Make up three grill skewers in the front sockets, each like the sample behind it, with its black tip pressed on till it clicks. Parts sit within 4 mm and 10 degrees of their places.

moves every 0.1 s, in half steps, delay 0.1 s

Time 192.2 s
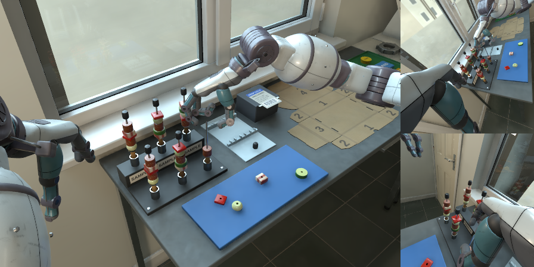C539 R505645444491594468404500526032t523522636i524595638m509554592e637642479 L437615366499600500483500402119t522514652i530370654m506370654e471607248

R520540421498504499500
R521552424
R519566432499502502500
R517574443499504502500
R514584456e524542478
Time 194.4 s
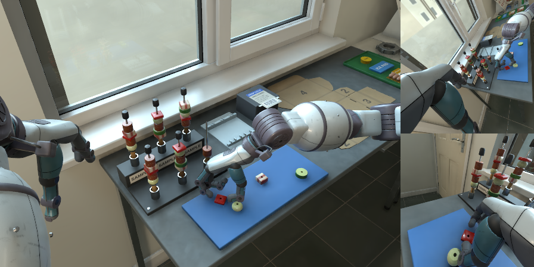C539 R511691417489594467405501532023t524527634i525587635m509554593e647666466 L437615366499600500483500402119t522514652i530370654m506370654e471607248

Rt500505500i500495500
Ri500495500
Rt500503500i501495500
R500496500t500503500i501495500
R500490500t500500499i500499499
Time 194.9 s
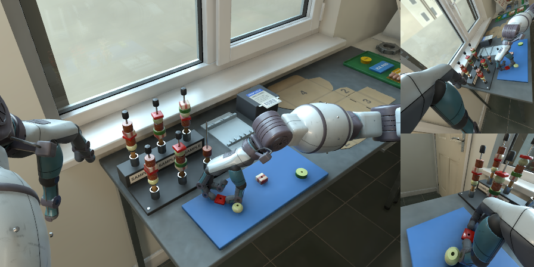C539 R511692417489594467405500532014t524532634i526579635m509554593e648666465 L437615366499600501483500402119t522514652i530370654m506370654e471607248

R500472500t500502498i500498498m500500498
R499454502t500504498i500496498m500499496
R495434514e482468524
R493420527500498500500t500505498i501494498m500500496e481456530
R492412539i501493498m500500496
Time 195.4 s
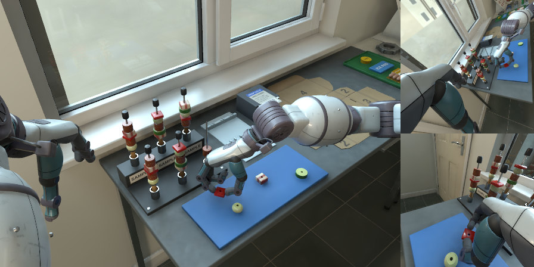C539 R510682418489594467405500532012t524534633i526578635m509553589e645662468 L437615366499600500483500402119t522514652i530370654m506370654e471607248

R491412543500498500500m500500496
R488412543500496500500m500500496
R487412545t500504498m500500496
R488414551501498498500
R489420556501496498500m500501497
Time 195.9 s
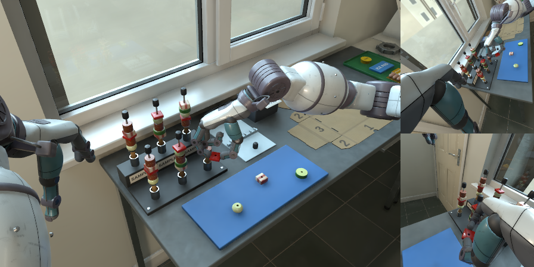C539 R508658429489594467404500530011t524535633i526578636m509554583e640650475 L437615366499600500483500402119t522514652i530370654m506370654e471607248

R488434568e491454523
R487454579498498499500e499460519
R490476579500498500500m500501498
R491494567500498500500
R493504547
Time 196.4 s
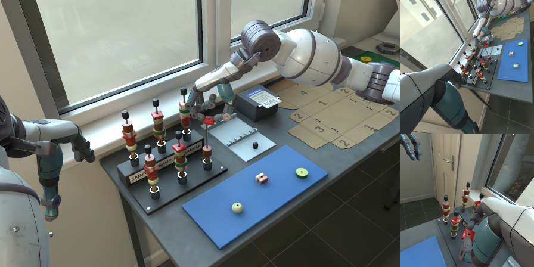C539 R505642448491594467404501527012t524535633i526578636m509555580e637639480 L437615366499600501483500402119t522514652i530370654m506370654e471607247

R496502529
R499502514502500501500
hold
hold
hold
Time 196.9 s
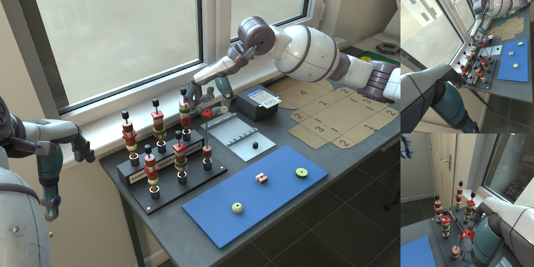C539 R504643455491594467404500526012t524535633i526578636m509556578e638639481 L437615366499600501483500402119t522514652i530370654m506370654e471607247

hold
R500500497
R497500493
R497502490
R497502488
R497500488
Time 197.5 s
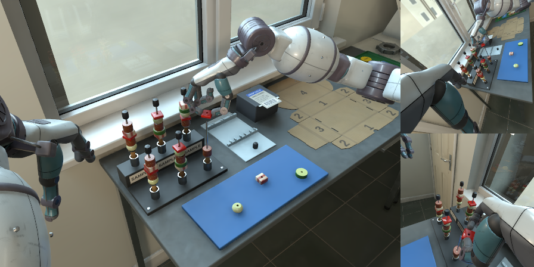C539 R504643454491594467404500526012t524535633i526578636m509556578e638639481 L437615366499600501483500402119t522514652i530370654m506370654e471607247

R498500489
R498502489
R499502487
R498502489
R499506492
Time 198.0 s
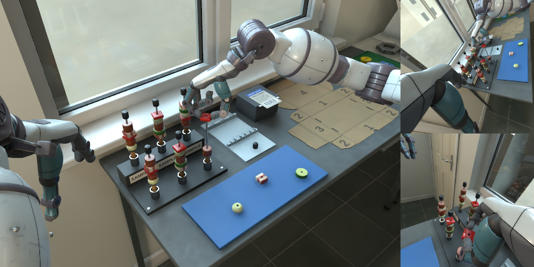C539 R503643450491594467404500526012t524535633i526578636m509556578e636640480 L437615366499600500483500402119t522514652i530370654m506370654e471607247

R499510494
R500510500
R500510500
R500510500
R500508500
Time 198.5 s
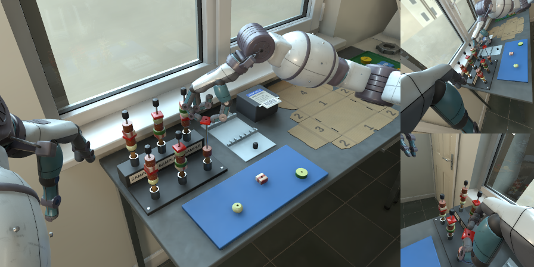C539 R503646450491594467404500526012t524535633i526578636m509556578e637641480 L437615366499600501483500402119t522514652i530370654m506370654e471607247

hold
R500502500
hold
hold
R502516501
R502538501
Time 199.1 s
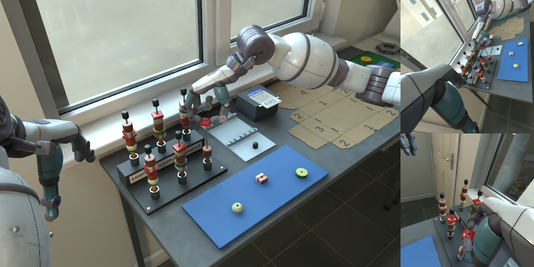C539 R503647450491594467404500526012t524535633i526578636m509556578e637641479 L437615366499600501483500402119t522514652i530370654m506370654e471607247

R500562500
R500576500
R500576500e521528488
R501564498e519522491
R501544498
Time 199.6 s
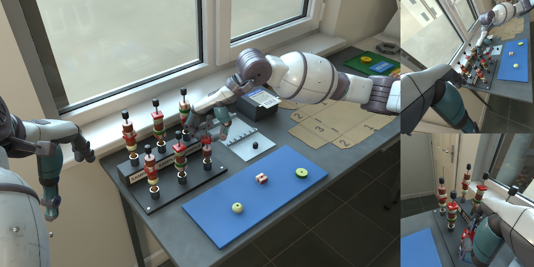C539 R503666450491594467404500526012t524535633i526578636m509556578e642649476 L437615366499600501483500402119t522514652i530370654m506370654e471607248

R501528498
R499512502
hold
R500500500
hold
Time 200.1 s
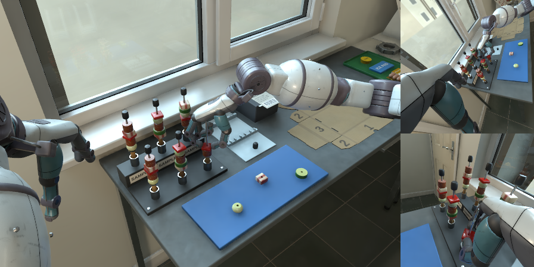C539 R503670450491594467404500526012t524535633i526578636m509556578e643651475 L437615366499600501483500402119t522514652i530370654m506370654e471607248

hold
R500498500t500503499i501494497
Rt500501500i500498499
Rt500499500i500501500
hold
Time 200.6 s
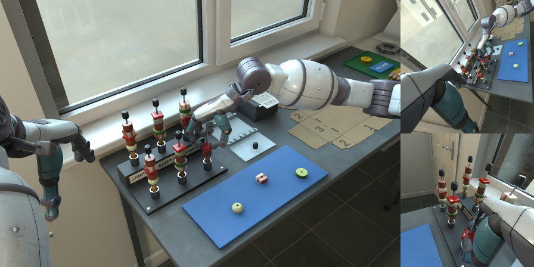C539 R503670450491594467404500526012t524534634i526578636m509556578e643651475 L437615366499600501483500402119t522514652i530370654m506370654e471607248

R500498500t500499500i500501500
R500494500t500498500i500501500
R500480500t500496500i499503500
R499462502t500494500i499508500m500499504
R498436503t500492501i499510499m500500507
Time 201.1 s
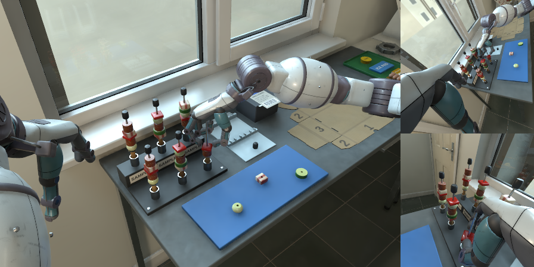C539 R503667450491594467404500527018t524531634i526582636m509556579e642650476 L437615366499600500483500402119t522514652i530370654m506370654e471607248

R496418502t497491506i498511502m500501508
R500418493t499494505m500500508
R507432480500496500500t500498501m500499506
R517456460500490500500m500499505e494480508
R526482437498484499500e502492504
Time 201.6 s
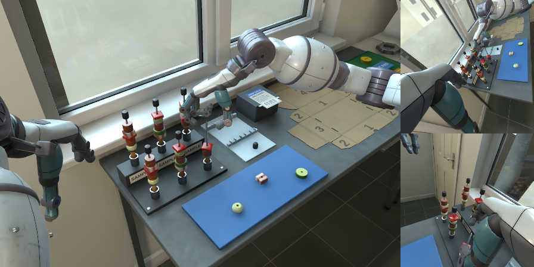C539 R504647447491594467403500525032t523521638i524594638m509555590e637643479 L437615366499600500483500402119t522514652i530370654m506370654e471607248

R532508425498480499500
R535530421500478500500
R533550430499480502500
R531566441497480500500
R530574448498480499500
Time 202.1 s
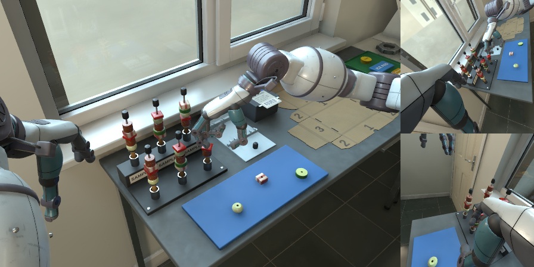C539 R512654428497594466400499507032t524522637i524594638m509554592e640646478 L437615366499600501483500402119t522514652i530370654m506370654e471607248

R528576451498480499500
R528576451498482499500
R528576451500482500500
R525566459500484500500
R521554468499486502500
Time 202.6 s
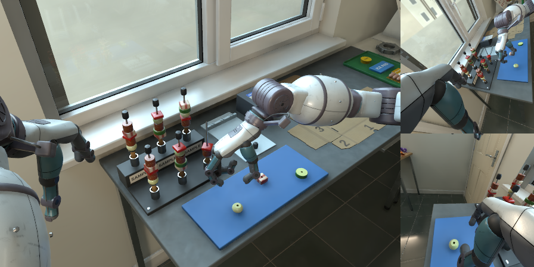C539 R520675414504594466401500489032t524522637i524594638m509554592e647656473 L437615366499600501483500402119t522514652i530370654m506370654e471607248

R514536478499490502500
R508522486498494499500
R505510494
R501504498
hold
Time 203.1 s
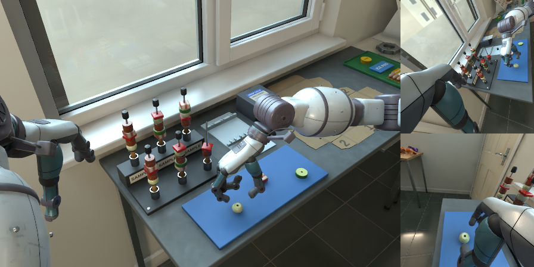C539 R523682410506594466402500482032t524522637i524594638m509554592e650660470 L437615366499600501483500402119t522514652i530370654m506370654e471607248

hold
hold
R496512495502494501500t500503496i501497497e493498503
R493524490502488501500t500505496i501495497
R493530490500488500500
R494530491500492500500t500503500i500496500
